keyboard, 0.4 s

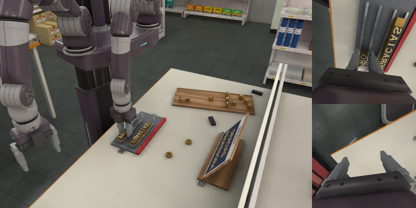R -361 578 567, 0 100 1, 69 -1 73, 94. L -140 717 842, 0 100 1, 89 0 -46, 29. Base. Camera 751, -1 57 82, 100 2 0

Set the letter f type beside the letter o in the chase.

L> d1 r18
